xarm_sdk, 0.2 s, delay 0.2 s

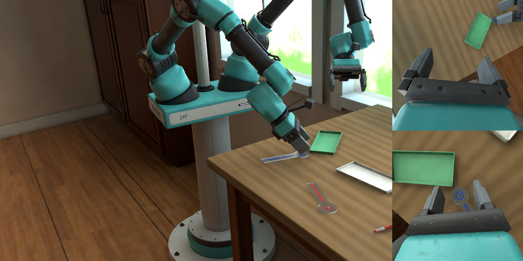R 686 58 41, 33 53 -78, 85 -53 0, 61. L 528 336 131, 72 -38 -58, -43 -90 5, 94. Camera 1759 -604 610, -89 27 -37, 33 94 -10
right.set_servo_cartesian([685.9, 58.3, 40.7, -179.6, -38.6, 58.0])
right.set_gripper_position(555)
left.set_servo_cartesian([527.7, 335.7, 130.9, 174.7, -54.1, -21.1])
left.set_gripper_position(850)

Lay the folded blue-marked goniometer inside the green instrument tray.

right.set_servo_cartesian([685.2, 59.1, 30.0, -179.6, -38.6, 58.5])
right.set_gripper_position(506)
